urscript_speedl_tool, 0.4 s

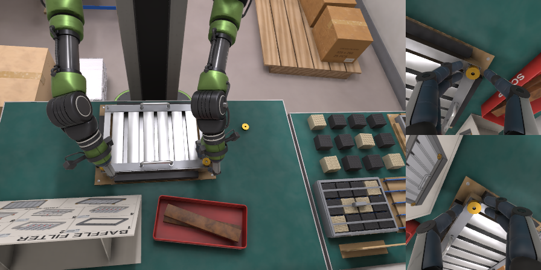R -180 821 295, 0 100 0, -67 0 74, 39, tips 0 -28 145, 12 28 146, -12 28 147. L 128 821 327, 0 100 0, 41 0 -91, 38, tips 0 28 145, 12 -27 147, -12 -27 146. Base. Camera 877, 12 88 45, 99 -14 0

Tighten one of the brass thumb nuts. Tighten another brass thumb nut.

speedl(in_tool([-0.001, 0.001, -0.006, 0.00, 0.00, -1.95]), a=5) # right
rq_move(177) # right
set_thumb([0.000, 0.000, 0.000]) # right
set_index([0.000, 0.000, 0.000]) # right
set_middle([0.000, -0.003, 0.002]) # right
speedl(in_tool([0.002, 0.000, -0.004, 0.00, -0.01, -1.96]), a=5) # left
rq_move(178) # left
set_thumb([0.000, 0.000, 0.000]) # left
set_index([0.000, 0.000, 0.000]) # left
set_middle([0.000, 0.000, 0.000]) # left
set_base([0.000, 0.000, 0.000])
